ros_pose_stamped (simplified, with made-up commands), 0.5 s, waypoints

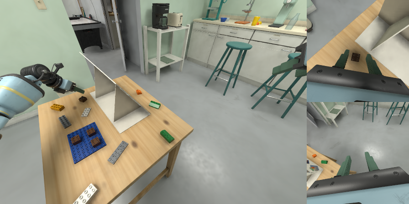R 536 -324 339, 73 -11 -68, -14 -99 1, 42. L 730 500 78, 56 -16 -81, -26 -97 1, 52. Base. Camera 227 8 479, 74 7 -67, 9 -100 0
right_pose: {position: {x: 0.5356, y: -0.3235, z: 0.3389}, orientation: {x: 0.914, y: -0.064, z: 0.400, w: 0.031}}
right_gripper: {position: 0.0425}
left_pose: {position: {x: 0.7303, y: 0.5000, z: 0.0784}, orientation: {x: 0.944, y: -0.122, z: 0.302, w: 0.045}}
left_gripper: {position: 0.0517}
base: {forward: 0.0000, left: 0.0000, turn_left: 0.000}

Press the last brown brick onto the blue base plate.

right_pose: {position: {x: 0.5352, y: -0.3236, z: 0.3389}, orientation: {x: 0.914, y: -0.064, z: 0.400, w: 0.031}}
left_pose: {position: {x: 0.7303, y: 0.5013, z: 0.0734}, orientation: {x: 0.941, y: -0.143, z: 0.301, w: 0.052}}
base: {forward: -0.0001, left: -0.0001, turn_left: 0.000}
